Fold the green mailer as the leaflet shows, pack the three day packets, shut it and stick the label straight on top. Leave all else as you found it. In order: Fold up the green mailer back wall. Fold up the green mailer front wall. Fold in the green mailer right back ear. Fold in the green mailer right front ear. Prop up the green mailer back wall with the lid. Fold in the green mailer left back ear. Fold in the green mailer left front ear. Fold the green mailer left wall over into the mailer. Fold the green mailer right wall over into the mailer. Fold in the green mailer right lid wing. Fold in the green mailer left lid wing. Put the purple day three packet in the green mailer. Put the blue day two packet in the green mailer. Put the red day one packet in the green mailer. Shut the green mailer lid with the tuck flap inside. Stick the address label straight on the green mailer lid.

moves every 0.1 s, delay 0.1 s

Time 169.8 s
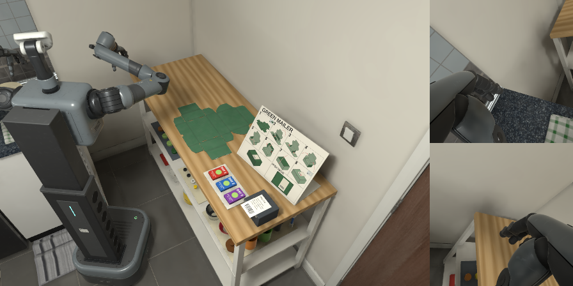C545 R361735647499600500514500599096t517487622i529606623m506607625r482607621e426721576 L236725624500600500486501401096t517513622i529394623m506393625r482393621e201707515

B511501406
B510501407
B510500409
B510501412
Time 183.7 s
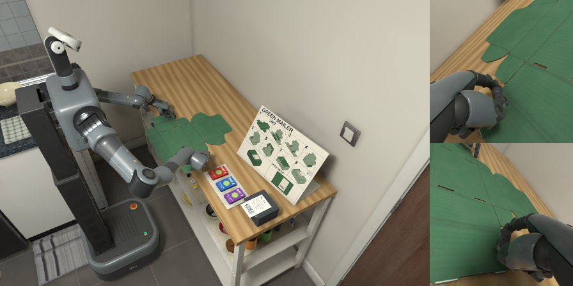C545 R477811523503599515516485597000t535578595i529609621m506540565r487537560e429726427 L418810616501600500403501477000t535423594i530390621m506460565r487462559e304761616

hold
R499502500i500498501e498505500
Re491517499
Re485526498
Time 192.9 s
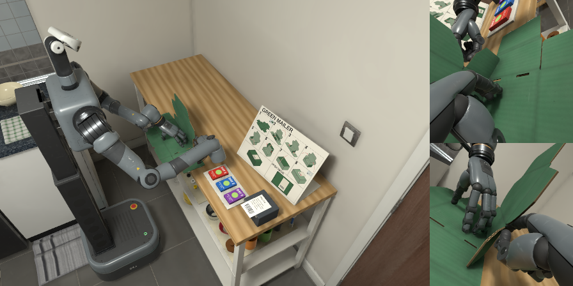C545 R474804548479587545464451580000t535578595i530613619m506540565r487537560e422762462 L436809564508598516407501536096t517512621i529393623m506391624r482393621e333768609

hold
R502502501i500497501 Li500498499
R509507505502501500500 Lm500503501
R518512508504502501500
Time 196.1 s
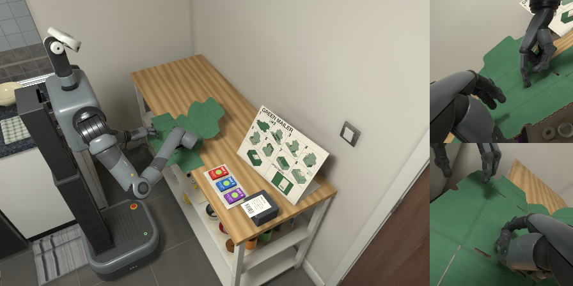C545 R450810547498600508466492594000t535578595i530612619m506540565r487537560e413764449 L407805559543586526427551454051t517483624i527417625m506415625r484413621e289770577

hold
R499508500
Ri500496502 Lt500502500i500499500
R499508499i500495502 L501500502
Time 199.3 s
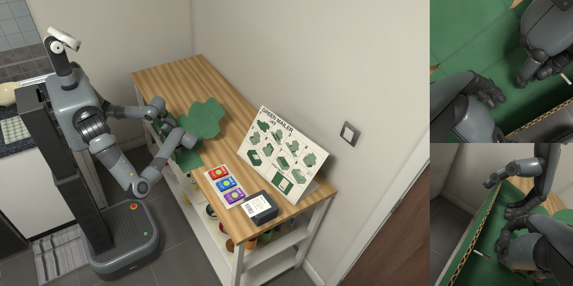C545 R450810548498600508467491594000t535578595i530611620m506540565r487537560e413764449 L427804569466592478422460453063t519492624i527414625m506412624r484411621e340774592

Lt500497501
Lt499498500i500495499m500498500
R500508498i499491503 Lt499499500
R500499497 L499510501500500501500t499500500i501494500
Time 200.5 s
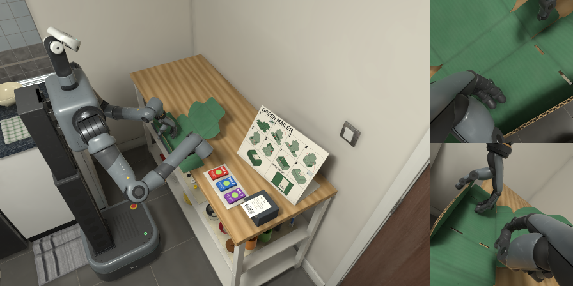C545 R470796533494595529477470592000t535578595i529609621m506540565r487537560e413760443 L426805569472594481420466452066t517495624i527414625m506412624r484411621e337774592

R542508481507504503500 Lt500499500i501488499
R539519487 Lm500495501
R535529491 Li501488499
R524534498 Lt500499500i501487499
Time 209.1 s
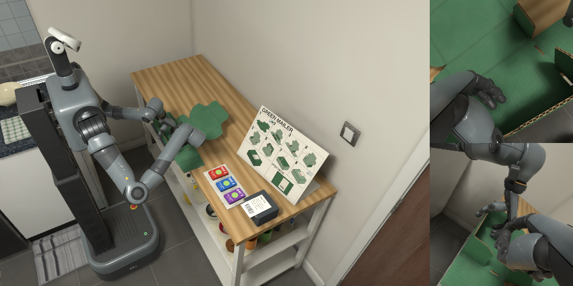C545 R456783531491597522459476588000t535578595i530610620m506540565r487537560e414756437 L427805569472594481419466451065t516496624i527414625m506414624r484419621e337775593

R519490486512502506500
R509496494
R503500500501500501500
hold
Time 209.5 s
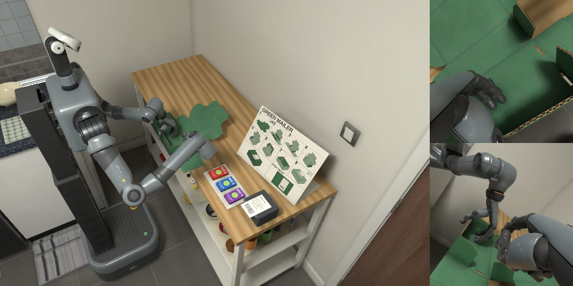C545 R464778525484591539464458583000t535578595i530610620m506540565r487537560e412758438 L427805569472594481419466451065t516496624i527414625m506414624r484419621e337775593

hold
Rt502501500i500503499m500499501
Rt511506497i501511495m500498518r500498508
Rt519513493i502520489m500526553r500508540
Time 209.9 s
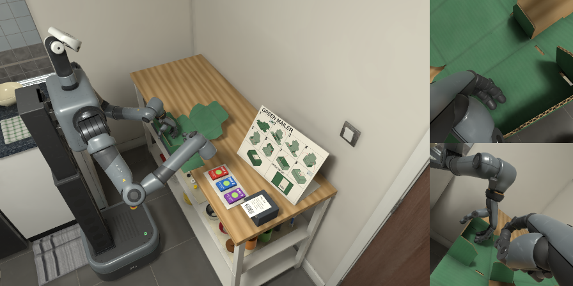C545 R464778525484591539464458583000t537578595i530612620m506540566r487537560e412758438 L427805569472594481419466452065t516496624i527414625m506414624r484419621e337775593

Rt519519486i503523484m500582553r496554560
Rt512519483i502521482m500613513r492600533
Rt503513486m500586483r491597496
Rt502505493
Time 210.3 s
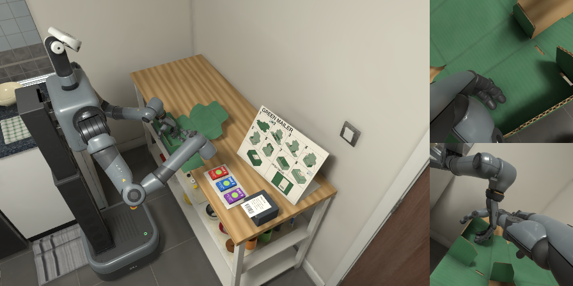C545 R464778525484591539464458583025t560600577i533640599m506644611r480626613e412758438 L427805569472594481419466452065t516496624i527414625m506414624r484419621e337775593

Rt498503498i500502497m500509491
Rt498502499r499505494
R501505506498501505500 L498508500498500507500
R502512516496503512500t500500499 L499507501495500511500e514496501
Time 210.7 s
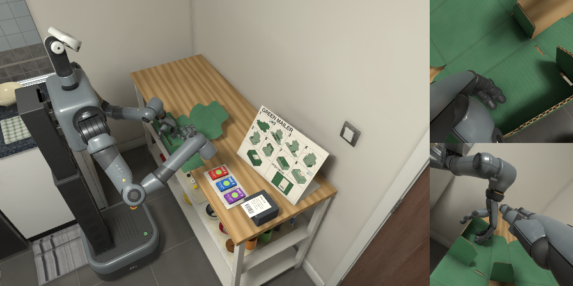C545 R463779526481591538466458584028t559603574i533642596m506652602r478644597e413758439 L427805569470593480420465452066t516496624i527414625m506414624r484419621e338774592

R503517523494504516500 L499507501495500511500e514495504
R503518525494505517500t499500500 L498508501497500508500
R502518524494505517500
R502517523494505517500t499501500
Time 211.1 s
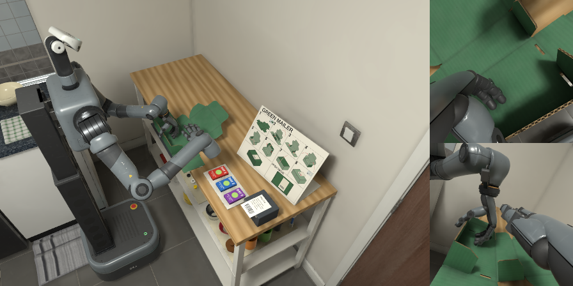C545 R464785535464587533480458588028t558603574i533642596m506653602r478644597e417759445 L428804570464590477423457453065t516496624i527415625m506414624r484419621e342773594

R502517524494504516500
R502518524494504516500
R502518523494505517500
R502518523494505517500t501500500
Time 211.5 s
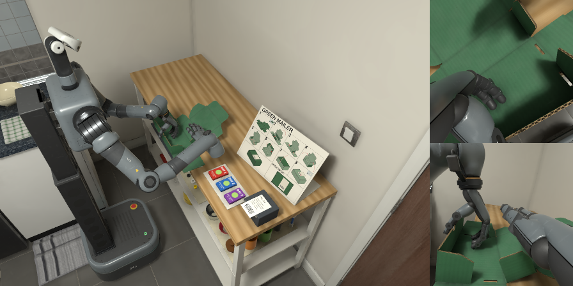C545 R464793546442576528498464593028t558603574i533642596m506653602r478644597e424760459 L428804570464591477423458453066t516496624i527415625m506414624r484419621e342773594

R502519521495504513500
R501521518497503509500
R500522513498502505500
R499523509
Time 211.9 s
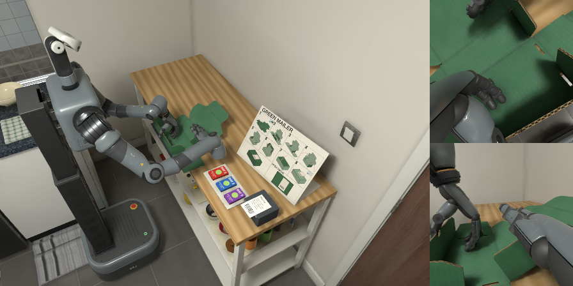C545 R463802554431567527507469595029t560602574i533642596m506653602r478644597e426760469 L428804570464591477423458453066t516496624i527415625m506414624r484419621e342773594

R496517503501500498500t498501500
R491508497503499496500
R488501493505498494500
R487499492508498491500t501500500
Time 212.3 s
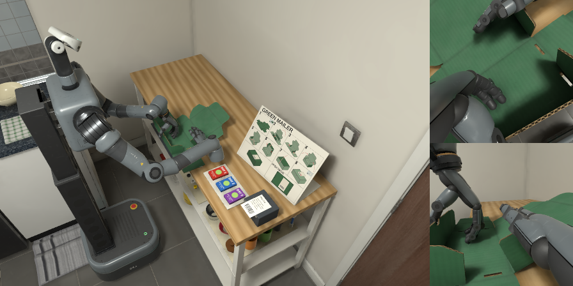C545 R460806553434570529504465594028t559603574i533642596m506653602r478645596e423762468 L428804570464591477423457453065t516496624i527415625m506414624r484419621e342773594

R487500492509497488500
R486502492510496486500
R486505493510496485500t499500500
R487508493510497485500
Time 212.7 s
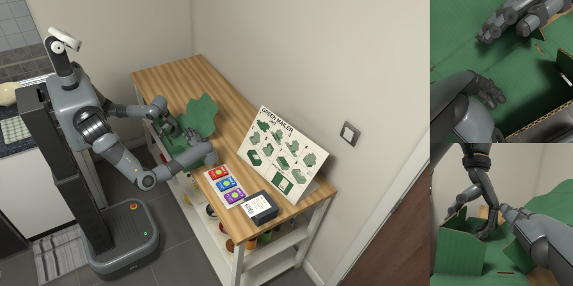C545 R455807550448577537491453588029t561602574i533642596m506653602r478645596e416766460 L428804570464590477423457453066t516496624i527415625m506414624r484419621e342773594

R488511493509498484500r500499501
R488513493509498484500t497501500
R488513494506499489500r500499502
R490511496501500497500r500499502
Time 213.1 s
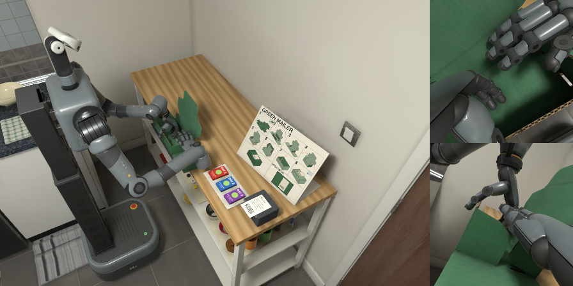C545 R450811547465582546478445581029t559602574i533642596m506653602r478645596e407769455 L428804570464590477423457453066t516496624i527414625m506414624r484419621e342773594

R493509497499500502500
R494512497498500503500
R495513497t502500500i500499501r500498502
hold
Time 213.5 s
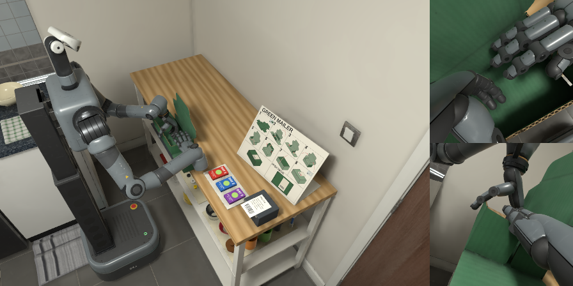C545 R449811547464581546479445581026t553605574i533642596m506653602r478646596e406769454 L428804570465591477423458453066t516496624i527414625m506414624r484419621e342773594

Rt506498500i500501500
Rt506498501
Rr500497503
R496514498t510496501i500498502 L496505500i500499500m500499500r500499500
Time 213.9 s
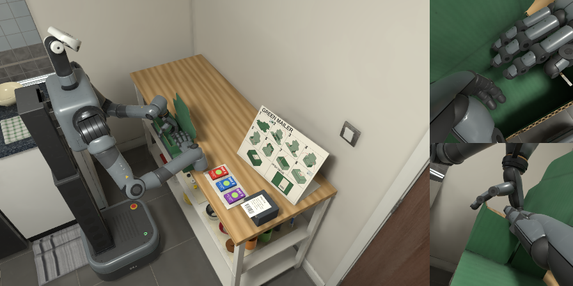C545 R449811547463581546480445581026t553605574i533644596m506653602r478645596e406769454 L428804570465591477423458453066t516497624i527414625m506414624r484419621e341773594

R495516497t512494500i500497503 L495500499r500496500
R495517497t508496500i500498502r500498503 L496492499t500504500i501493500m500493500r499489500
Rt508496500i500501499r500498503 L497481500t500503500i500497500m500497500r499494500
Rt499500500 L499472500t500505500i501494500m500494500r499492500e510495507
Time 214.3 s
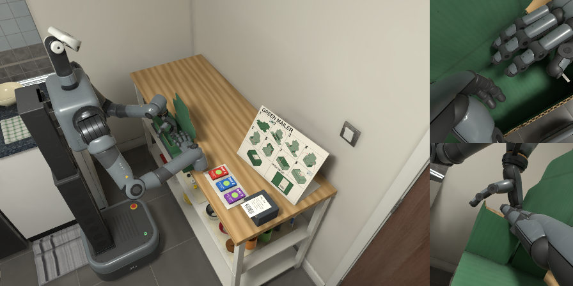C545 R449811547463581546480445581028t559603574i533641599m506653602r478645596e406769454 L426801569462589476424455453071t516497624i528410625m506410624r484412621e342773593

Rt505497500 L500468500t500502500i500499500m500499500r500497500e513492514
Rt501499500i500501499 L499472506500503499500t500504500i500495500m500495500r499494500e507493515
R495517497t509496500i500501499 L496480513500508496500t500501500i500499500m500499500r500498500
Rt506497500 L494490519499512493500t500503500i500496500m500496500r500496500
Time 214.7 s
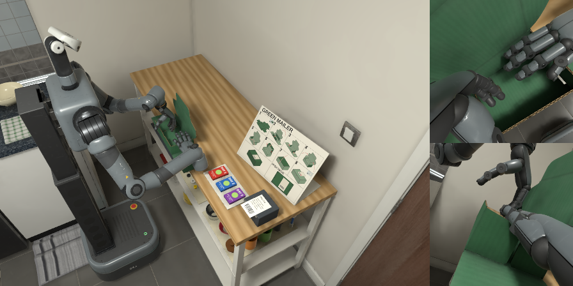C545 R449811547463581546480445581027t553605574i533643596m506653602r478645597e406769454 L424788572463590478420457457080t516502624i528406625m506405624r483405621e344770599

Rt511495500i500501498 L492498524499514491500t500501500i500499500m500499500r500499500
Rt510495501 L492501526499515490500t501502500i500498500m500497500r500497500
Rt511494501 L492501526500515490500m500499500r500499500
Ri500501498r500497504 L493501526500515490500t500502500i500498500m500498500r500498500
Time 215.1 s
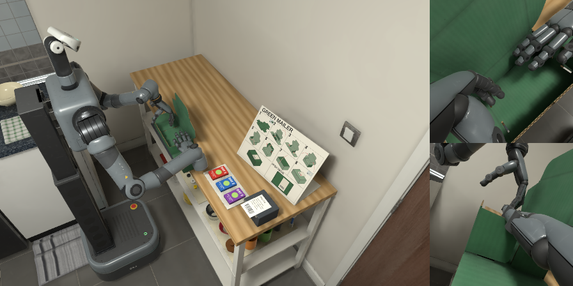C545 R449811547463581546480445581028t558603573i533642598m506653602r478645597e406769454 L421787582473595485408470477084t517504624i528403625m506403624r483403621e331769607

Ri500501498 L493502527499515490500t500501500i500499500m500499500
Rt508496501i500501498 L492502527499515490500t500501500i500499500m500498500
Rt507497502i500502497 L492502527500515490500m500499500r500499500
Rr501496504 L492502526500514490500t500501500i500499500m500499500r500499500
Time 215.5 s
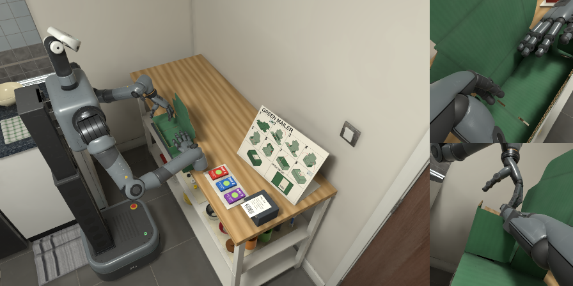C545 R449811547463581546480445581028t560602573i533640600m506653602r478645597e406769454 L417788594485598489401485499087t517505624i528402625m506401624r483402621e317766613

L493502526499514490500
Rt506496501 L493502527499515490500t500501500i500499500m500499500r500499500
Rt506497501r500498502 L492502527500515490500
Rt503498501 L492502527500515490500t500501500i500499500m500498500r500498500
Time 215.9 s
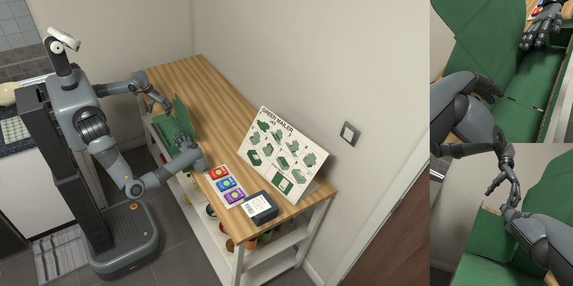C545 R449811547463581546480445581028t559602574i533640600m506653602r478643598e406769454 L414788604497599490402498518089t517506624i528401625m506401624r483401621e308762615

L492502527500515490500m500499500r500499500
Rt506497501 L492502527500515490500t500501500i500499500m500499500r500498500
Rt506497501 L493502527499515490500r500499500
L493502528499515490500t500501500i500499500m500499500
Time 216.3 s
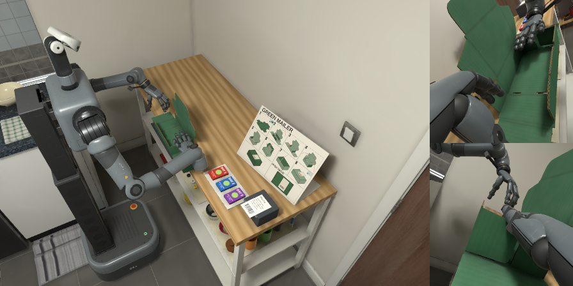C545 R449811547463581546480445581027t558603574i533640600m506653602r478643597e406769454 L410788617512599489411515542092t516507624i529399625m506399625r483399621e298756618

Rt507496501 L492503528500515490500
Rt507497501 L494502520500511492500m500499500
Rt509496501 L499501509
L502500501500501500500
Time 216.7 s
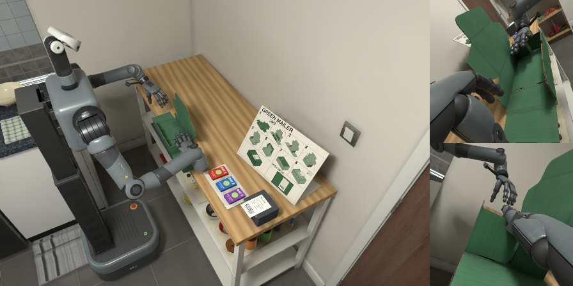C545 R449811547463581546480445581026t557604574i533640600m506653602r478643598e406769454 L407789625521597486420525555093t516508623i529399625m506399625r483399621e297754619

L502501499
Rr500498502
hold
hold
Rr500498503 L502501500
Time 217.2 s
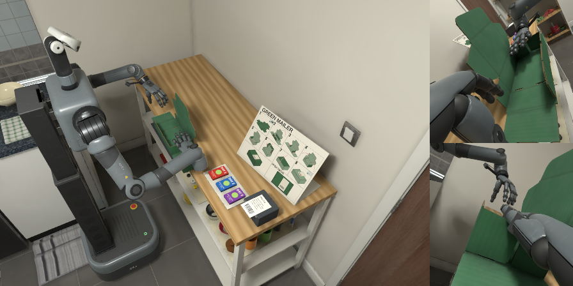C545 R449811547463581546480445581027t558603574i533640600m506653602r478643597e406769454 L407789625520597486420525555093t516508623i529399625m506399625r483399621e297754619

Rr500497504 L503502500
Rr500498503
L502501500
hold
Rr500498503 Lt501500500i500499500
Lt520489502i501491497m500495500r500498499
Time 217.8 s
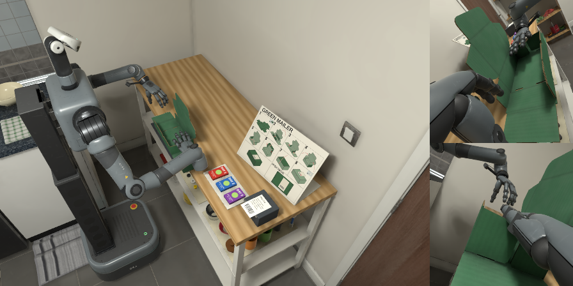C545 R449811547463581546480445581027t558603574i533640600m506653602r478645597e406769454 L408789625520597486420525555093t516508623i529399625m506399625r483399621e297755619

Rr500498503 Lt549461495i502479490m500483498r499490497
Rr501495505 Lt558432477i503471482m500470493r498475491
Rr501495506 Lt534416458i504469476m500462484r497468484
Rr501496504 Lt493424455m500468480r497470479
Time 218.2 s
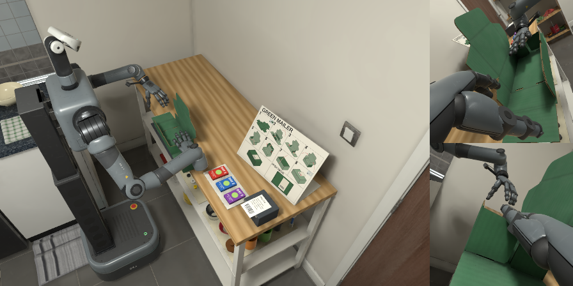C545 R449811547463581546480445581027t558603574i533640600m506653602r478645597e406769454 L408789625520597486420525555078t566473619i531378615m506381623r481387618e297755619

Rr500498502 Lr498482485
Rr500499501 Lt482481490m500492492
Rr500499501 Lt492498502i500504504m500508507r500500501
Lt495508511i499512511m500558523r503528519
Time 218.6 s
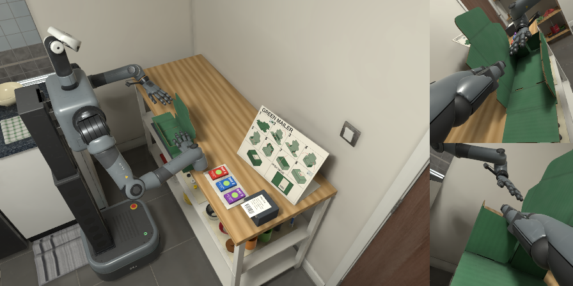C545 R449811547463581546480445581027t558603574i533640600m506653602r478644597e406769454 L408789625520597486420525555029t561399575i533358598m506349603r478357598e297755619

Lt489515515i497525519m500601499r508582515
Lt481520515m500593455r508600473
Rt508496500r500497503 Lt480516509i498514509m500550441r505569444
Lt487509504i499507504r501524449
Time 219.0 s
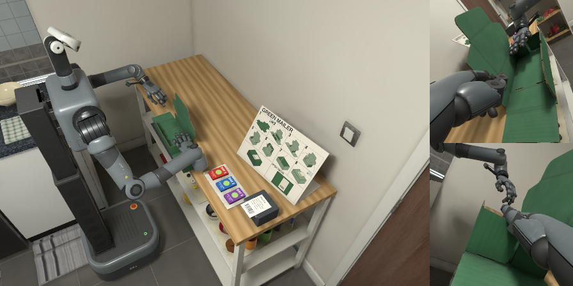C545 R449811547463581546480445581027t558603574i533641599m506653602r478644596e406769454 L408789625520597486420525555000t546416592i530382616m506457589r487454597e297755619

Rr500497503 Lt495505503i499507504
Rt507497501 Lt498502501m500500496r500500493
Rt508497501r500498503 Lr500500497
Lt499501501i500501500
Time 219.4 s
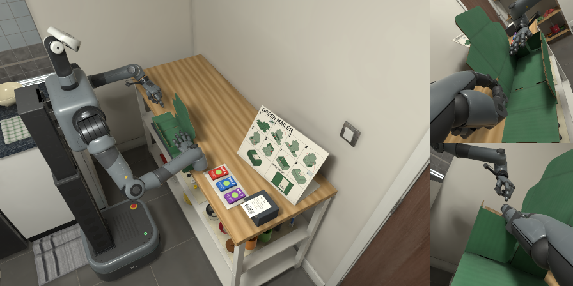C545 R449811547463581546480445581027t558603574i533641599m506653602r478643597e406769454 L408789625520597486420525555000t536422595i530389621m506460566r487463561e297755619

L515509506502499503500t499500500
Rt508496501 L532520512504498506500
Rt507496501 L540526515504498506500
L538526514503499505500
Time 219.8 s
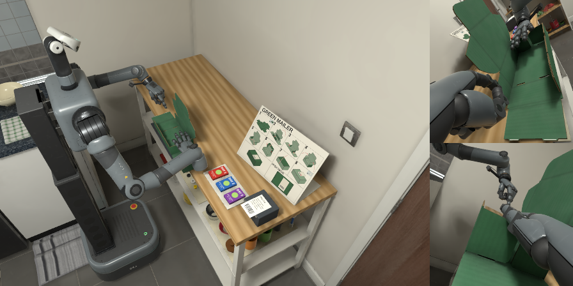C545 R448811547464581546480445581027t560603574i533641599m506653602r478644597e406769454 L416794628515598490418519555000t535423595i530390621m506460565r487463559e308756623

Rt506496501 L531523508502499503500
L524519501
Rt506497501 L517513490
Rt505497501 L513507482
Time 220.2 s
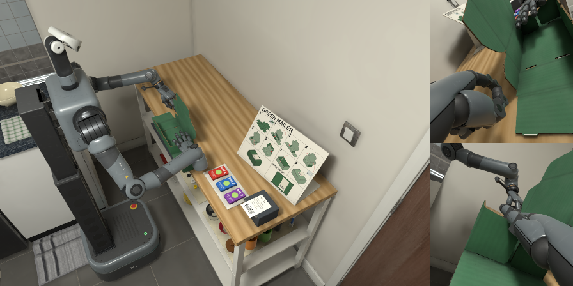C545 R449811547463581546480445581028t560602574i533641599m506653602r478644597e406769454 L426803631512599492417514554000t535423595i530390621m506460565r487463559e318757624

L501503482501499499500
Rt506497500 L487501487500498499500
Ri500501498 L479501488499497499500
Rt505498500i500502497 L479500486499496499500
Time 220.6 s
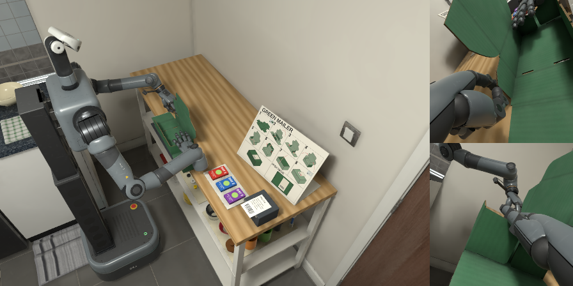C545 R449811547463581546480445581027t559603574i533641599m506653602r478644597e406769454 L425804624513599492416515552000t535423595i530390620m506460565r487463559e313759620

L482501482500496499500
L487501479500495499500
Rt508496500 L491501476499495499500
Rt509495500 L495501475499496499500
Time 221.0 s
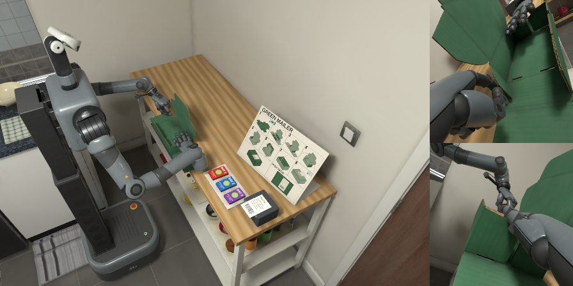C545 R448811547463581546479445581026t557604574i533640600m506653602r478644597e406769454 L418804616515599493413517546000t535423595i529390621m506460565r487463559e303761615

L500501474499496500500
Rt510495501 L505501474499495499500
Rt513494501 L510501476499495499500
Rt507497501 L513502478499495499500
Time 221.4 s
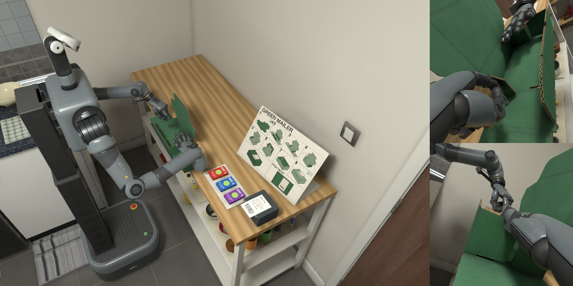C545 R448811547463581546479445581028t560602573i533640600m506653602r478644597e406769454 L417805605517598492410519539000t535423595i529391621m506460565r487463559e301764609

Rt505497501 L517502481500495499500
Rt503498501 L520502485500495499500i500498499
Rt506497501r500498503 L521501490500496499500
Rt506497501 L521502493500496499500
